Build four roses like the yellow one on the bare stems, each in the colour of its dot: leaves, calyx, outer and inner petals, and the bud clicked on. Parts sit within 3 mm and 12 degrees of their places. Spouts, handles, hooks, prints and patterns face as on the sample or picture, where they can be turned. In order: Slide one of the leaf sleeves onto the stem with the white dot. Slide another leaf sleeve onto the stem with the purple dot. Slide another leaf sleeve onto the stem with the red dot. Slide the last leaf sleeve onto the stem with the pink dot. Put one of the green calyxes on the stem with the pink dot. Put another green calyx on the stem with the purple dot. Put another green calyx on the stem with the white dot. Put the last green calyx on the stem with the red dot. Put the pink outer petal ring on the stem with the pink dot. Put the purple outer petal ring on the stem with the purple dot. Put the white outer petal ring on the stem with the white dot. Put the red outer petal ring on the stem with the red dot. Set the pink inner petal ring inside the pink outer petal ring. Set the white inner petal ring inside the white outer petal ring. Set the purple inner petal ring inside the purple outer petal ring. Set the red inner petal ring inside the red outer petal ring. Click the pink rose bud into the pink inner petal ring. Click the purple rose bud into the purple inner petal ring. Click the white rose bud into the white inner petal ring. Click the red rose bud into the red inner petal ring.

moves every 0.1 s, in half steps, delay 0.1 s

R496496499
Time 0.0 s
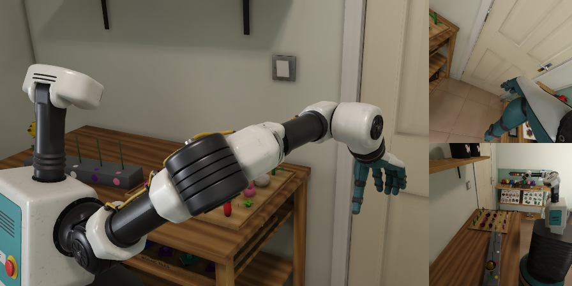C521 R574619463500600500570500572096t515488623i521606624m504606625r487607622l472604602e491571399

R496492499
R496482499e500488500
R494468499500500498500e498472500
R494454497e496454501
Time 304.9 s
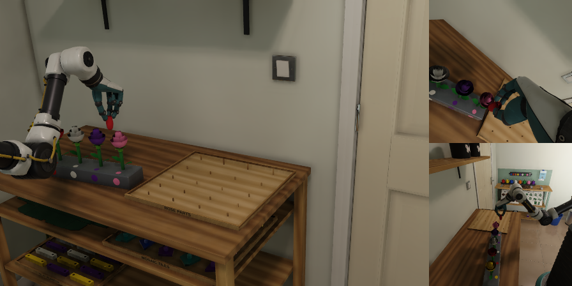C521 R407609599500600500546500589012t515532625i524559625m506560625r490542558l479541552e375613522

R397496562500474500500
R397498562500474500500
R397496562502476500500
R399496562502478500500
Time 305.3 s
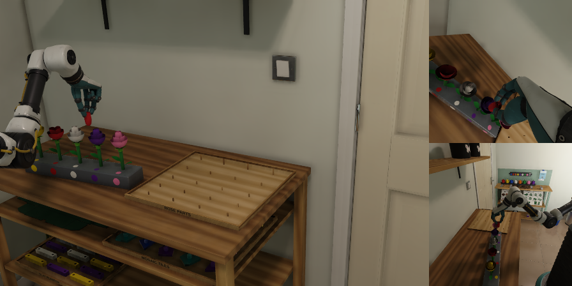C521 R387609612500600500529500596012t515532625i524559625m506560625r490542558l479541552e361608528

R397496562502480500500
R397496562500482500500
R401498559500484500500
R408500556502486500500t502508498i499496499r499500499
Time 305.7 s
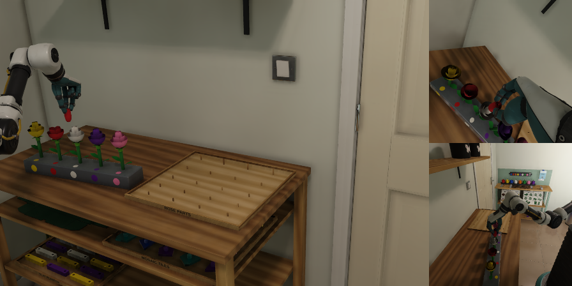C521 R366609625500600499516501599012t515532625i524559625m506560625r490542558l479541552e350599532

R423510546502488500500
R444524531502492500500
R467530517502494500500
R485526508
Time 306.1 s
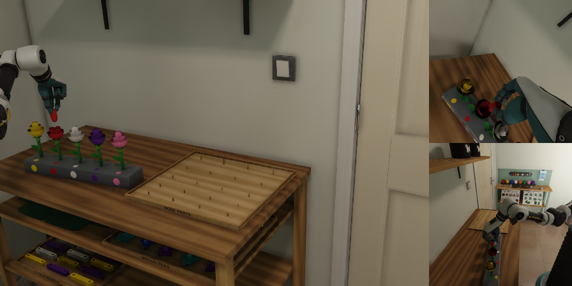C521 R352614634500600500507500600012t516532625i524559625m506560625r490542557l479541552e343590534

R494516501
hold
hold
hold
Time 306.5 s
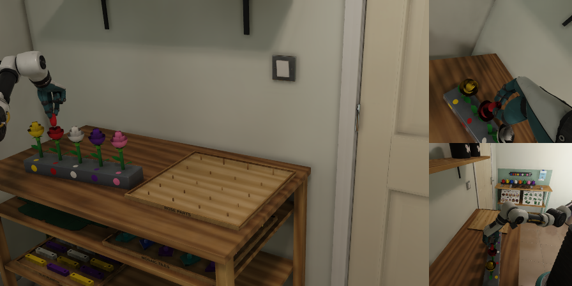C521 R351616634500600500507500600012t516532625i524559625m506560625r490542557l479541552e343591534

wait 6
Rt500508498m500497499
hold
hold
R498498498
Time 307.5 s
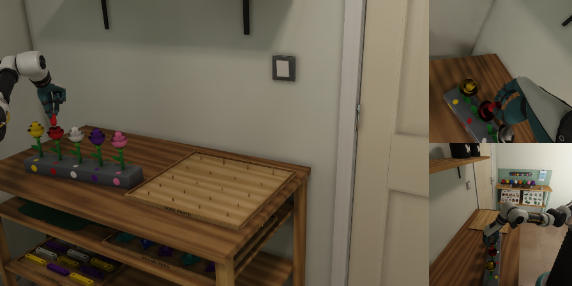C521 R351616634500600501507500600012t515532625i524559625m506560625r490542557l479541552e343591534

R501502496
R501504496
R499506496
R496508497
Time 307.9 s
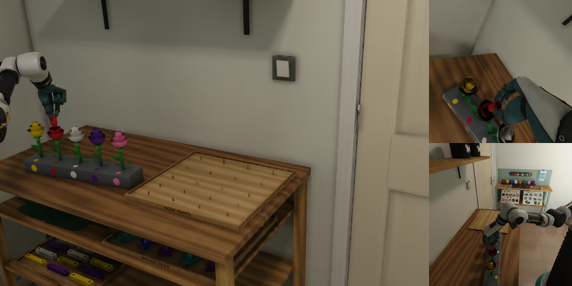C521 R352617634500600501507499600012t515532625i524559625m506560625r490542557l479541552e343592534

R496508497
R496508497
R498506498
R498508498
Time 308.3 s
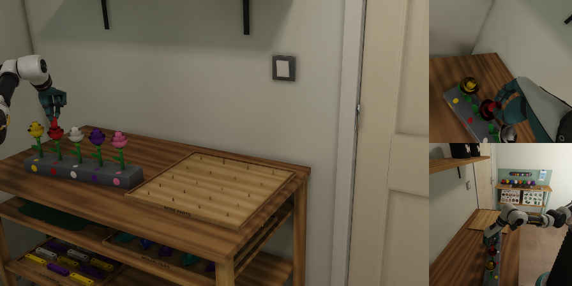C521 R351619634500600500507500600012t515532625i524559625m506560625r490542557l479541552e343593534

R498506498
R498508498
R498506498
R496508497
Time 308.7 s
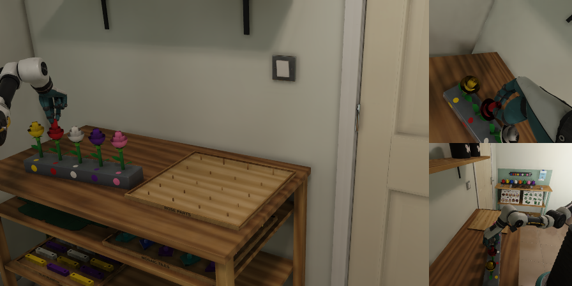C521 R352621634500600501507499600012t515532625i524559625m506560625r490542557l479541552e343594533

R496508497
R496508497
R498508498
R498508498
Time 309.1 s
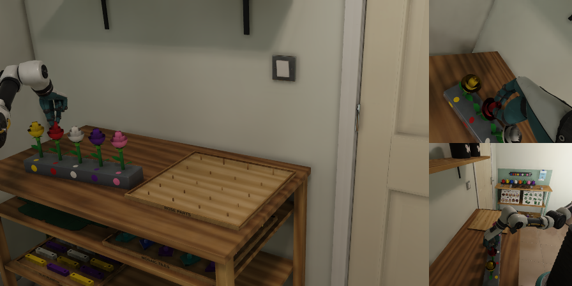C521 R351624634500600500507500600012t515532625i524559625m506560625r490542557l479541552e343595533

R498508498
R498504498
hold
hold
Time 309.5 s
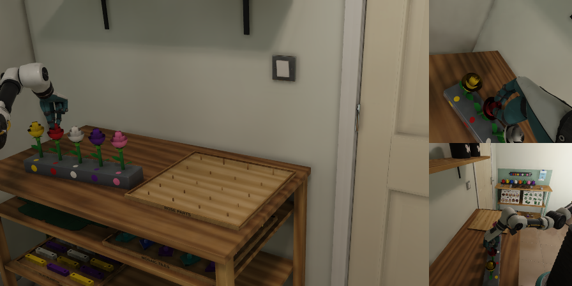C521 R352625634500600501507500600012t515532625i524559625m506560625r490542557l479541552e343596533

R498504498t501512496i498494498m500495498
R498508498t501515495i498492497m500494497l500501499
R498512498r500501499
R496516497
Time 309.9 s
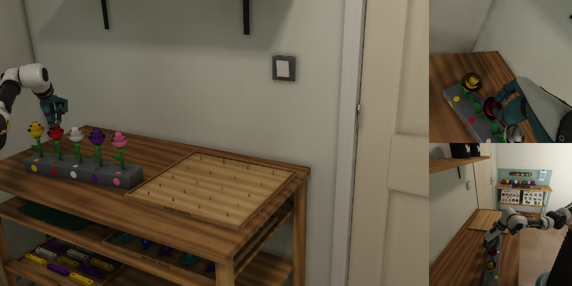C521 R352626634500600501507499600012t515533624i523559625m506560625r490542557l478541552e343596533

R496518497m500493498
R496520497
R498522498
hold
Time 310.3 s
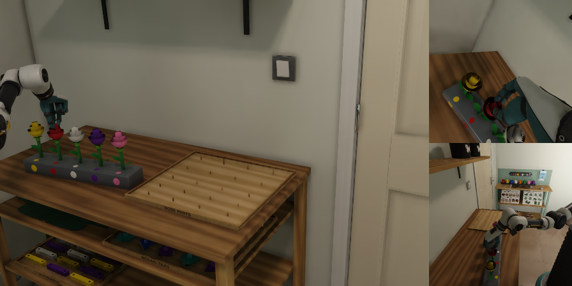C521 R352626634500600502507498600012t515532624i523558625m507560625r490543556l478542551e343596532

hold
R496514497
R496506497
R496498497
R496492497498500500500
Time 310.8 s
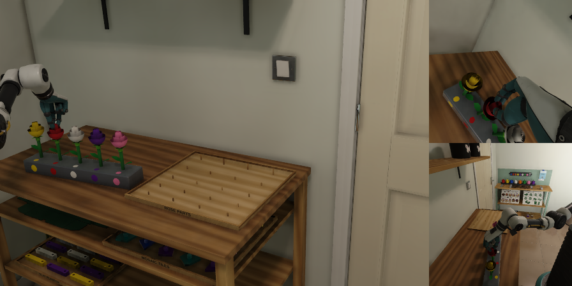C521 R352626634500600501507499600012t515532624i523559625m507560626r490543556l478542551e343596533

hold
hold
hold
R498492498
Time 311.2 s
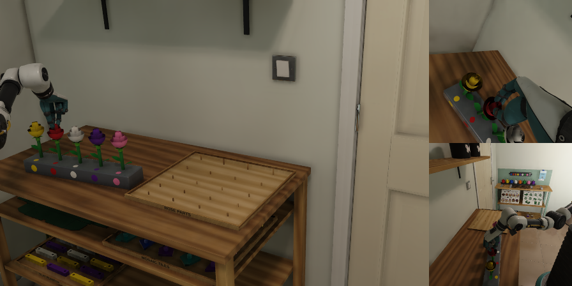C521 R351626634500600500507500600012t515532624i523558625m507560626r490543556l478542551e343596533

R498492498
hold
R498490498
hold
hold
Ri499494498m499493497r500500499
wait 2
Rt501508498i499497499m500497498
Rt500499500i499500500m501500500r500500501
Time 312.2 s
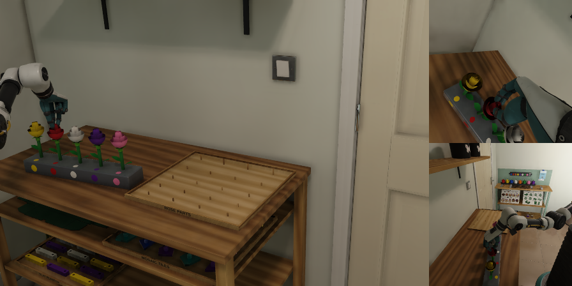C521 R351625634500600500507500600012t515532624i523559625m506560626r490543556l478542551e343596533

R498494498t500498500i500502500m500503500
Rt500496500i500504500m500505500
Rt500490500i501511500m500512500r500499502l500499501
Rt500483500i500517500m500517500r500500503l500500503
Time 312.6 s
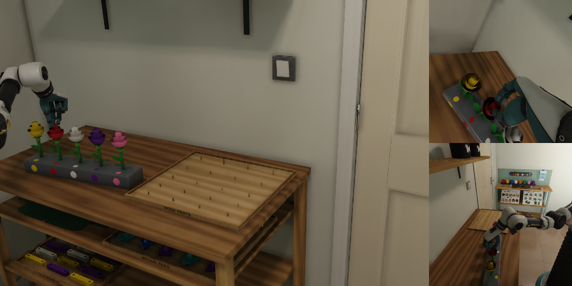C521 R352625634500600501507499600022t515527625i523563625m507565626r490543557l478541552e343595533

Rt500487500r500498506l500499504
Rt500493500i500509500r500499504l500499502
Rm500502500r500500503l501498504
Rr500500502
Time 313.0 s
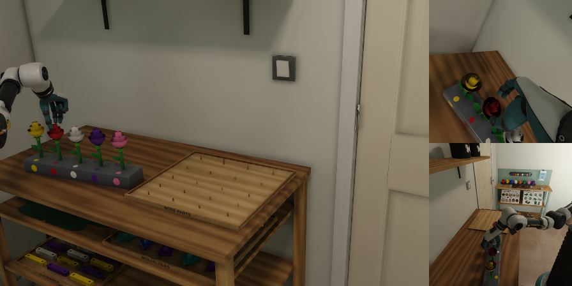C521 R352625634500600500507500600048t515515625i523578625m507579626r490541562l478540555e343595533

Rr500500502l501499504
Rr500500502l500500502
Rr500500502
R496494497r500499501l500500501
R496480497r500499501
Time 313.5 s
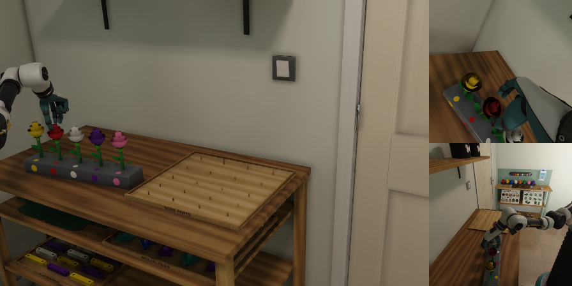C521 R352625634500600500507500600049t515515625i524578625m507579626r490541565l478539559e343595533

R496462497
R495438493
R492424489
R489422482
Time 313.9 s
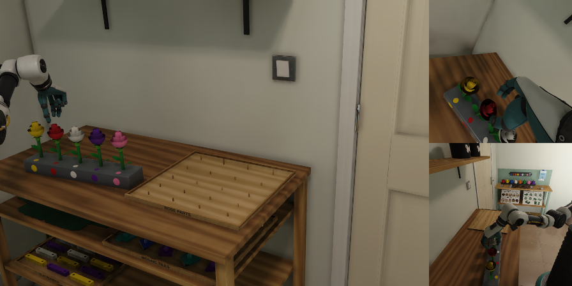C521 R351617634500600500507500600049t515515625i524578625m507579626r490540566l478539560e343593533

R485434479
R487456482
R490470486
hold
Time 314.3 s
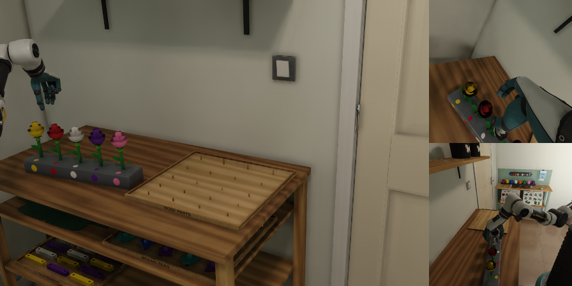C521 R349606630500600501507499600049t515515625i524578625m507579626r490540566l478539560e341590534

hold
hold
hold
hold
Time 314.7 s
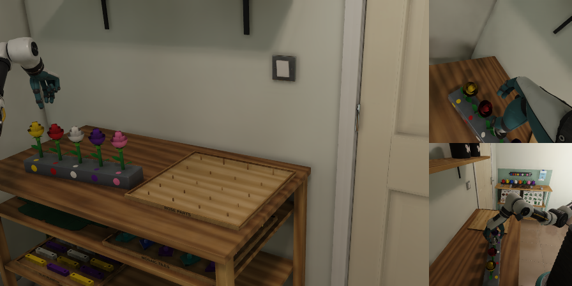C521 R349605630500600500507500600049t515515625i524578625m507579626r490540566l478539560e341590534

hold
hold
hold
hold
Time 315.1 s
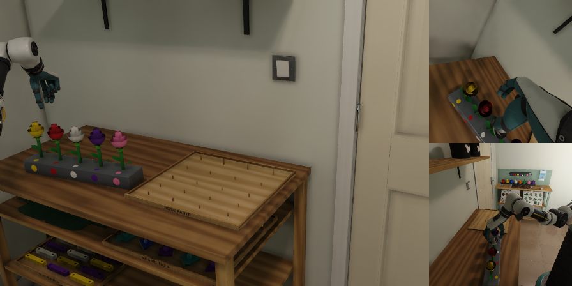C521 R349605630500600500507500600049t515515625i524578625m507579626r490540566l478539560e341590534

done
